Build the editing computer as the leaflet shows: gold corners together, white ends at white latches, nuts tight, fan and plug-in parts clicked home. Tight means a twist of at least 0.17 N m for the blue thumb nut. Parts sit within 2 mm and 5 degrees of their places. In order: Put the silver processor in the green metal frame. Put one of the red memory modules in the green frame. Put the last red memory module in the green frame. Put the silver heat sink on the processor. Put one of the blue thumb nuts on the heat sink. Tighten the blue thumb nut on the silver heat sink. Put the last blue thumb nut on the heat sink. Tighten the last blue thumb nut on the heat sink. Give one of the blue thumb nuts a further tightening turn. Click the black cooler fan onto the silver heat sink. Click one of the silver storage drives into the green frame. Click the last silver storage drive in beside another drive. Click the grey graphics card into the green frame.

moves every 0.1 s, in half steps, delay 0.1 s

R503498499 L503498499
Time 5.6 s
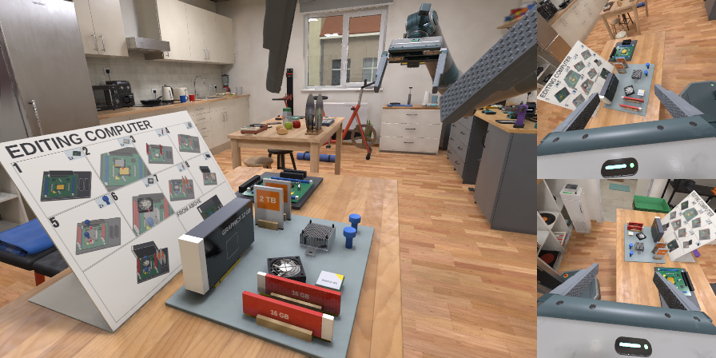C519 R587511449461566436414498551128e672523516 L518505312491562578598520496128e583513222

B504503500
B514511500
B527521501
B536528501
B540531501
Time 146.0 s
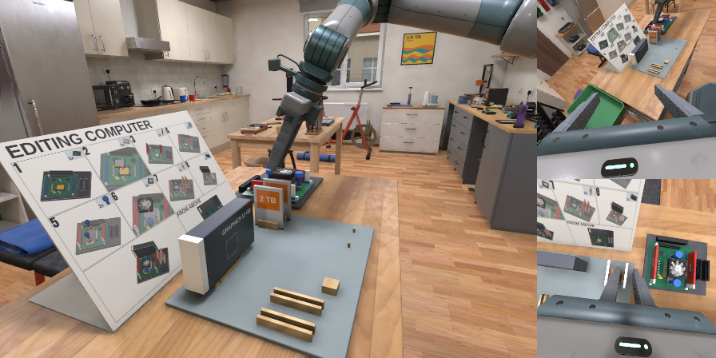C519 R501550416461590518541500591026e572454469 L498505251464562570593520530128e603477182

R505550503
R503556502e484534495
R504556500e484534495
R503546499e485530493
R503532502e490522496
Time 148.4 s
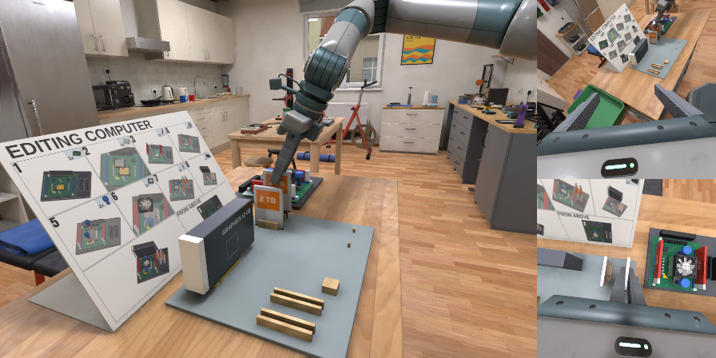C519 R502557417461591517541500591006e571460470 L498505251464562570593520530128e603477182

R523430593492498502500e588476578
R531446622e604490590
R534462643e609502589
R539480655501500498500
R540490661504502498500e604538578
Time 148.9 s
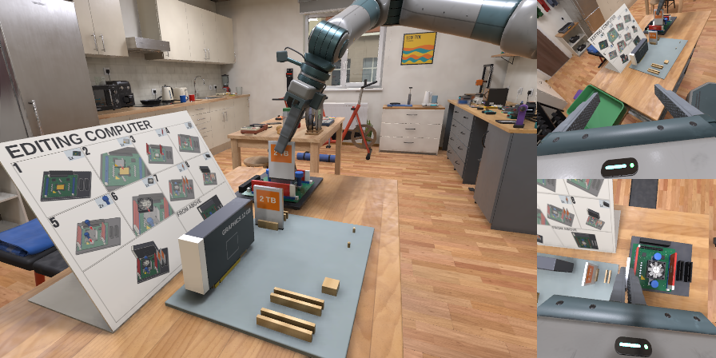C519 R505545433460591513540504592006e589454485 L498505252464562570593520530128e603477182

R542500665508502498500e601550572
R541508666509502496500e598548562
R540520663508502498500e593542552
R538530652e587550546
R534538633e577558540
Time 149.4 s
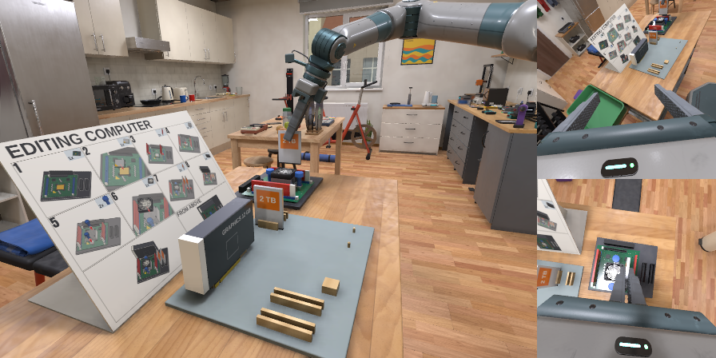C519 R514545470462591517540500592006e611463500 L498505252464562570593520530128e603478182

R527542610502500501500
R520542579501500503500
R513536551
R508524524
R505512510
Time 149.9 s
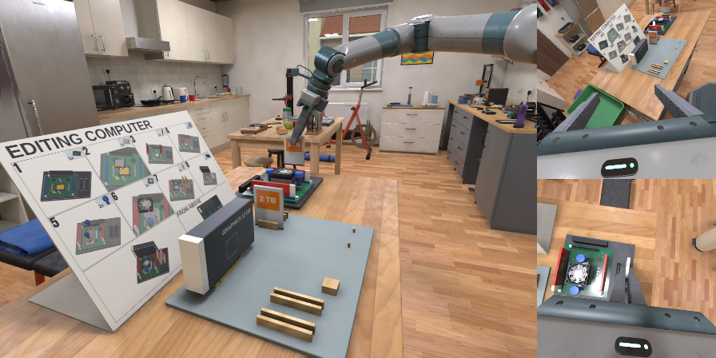C519 R519553491461591517541500591006e623472507 L498504252464562570593520530128e603477182

hold
hold
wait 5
R501498498
hold
hold
